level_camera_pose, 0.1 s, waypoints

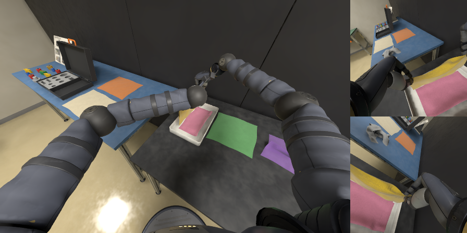R 148 402 619, 2 100 9, -79 -4 61, 0, tips 13 35 124, 17 48 125, 7 45 62, -10 43 56, -22 42 51. L 32 404 453, 19 93 32, 80 4 -60, 0, tips 14 -39 124, 17 -53 125, 7 -44 64, -10 -43 57, -22 -41 52. Base. Head -8 46. Camera 581, 0 72 70, 100 0 0
R537601405502600509421496561000t500500500i500500500m500500500r500500500l500500500 L508601363519593532580504440000t500500500i500500500m500500500r500500500l500500500 B500500500 E500500

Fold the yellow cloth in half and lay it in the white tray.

R532603411500600510417495556000t504516495i503481491m500499501 L506603367517593533582505443000t501494498i501506498r500501500l501500499 E504500
